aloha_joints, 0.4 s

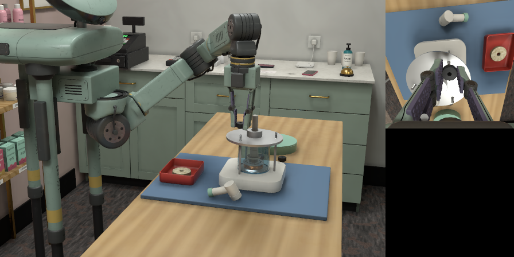R joints -45 121 67 94 56 108 -145, 651 -92 199, 0 1 -100, -100 10 1, 23. Torso joints 603. Base. Camera 879 -1408 564, -25 93 -28, 96 26 0
[-0.777, 2.118, 1.176, 1.638, 0.972, 1.881, -2.539, 0.19, 0.603, 0.000, 0.000, 0.000]

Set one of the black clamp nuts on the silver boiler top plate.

[-0.771, 2.083, 1.166, 1.660, 0.997, 1.882, -2.576, 0.12, 0.603, 0.000, 0.000, 0.000]
